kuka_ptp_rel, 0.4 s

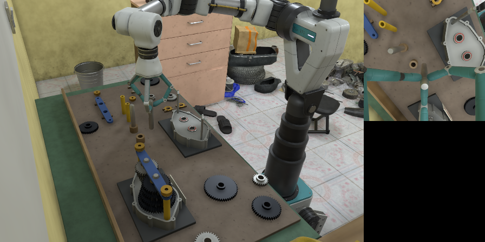R joints 105 18 -99 64 -79 90 100, 640 -16 986, 0 0 -100, -58 81 0, 12, tips 0 -12 166, 11 6 167, -11 6 167. Torso joints 315. Base. Camera 870 830 1563, -31 -76 -57, -93 37 1

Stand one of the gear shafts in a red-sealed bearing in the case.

PTP_REL {A1 2.35, A2 3.34, A3 0.89, A4 16.56, A5 1.24, A6 -0.82, A7 13.08}
GRIP(0.0)
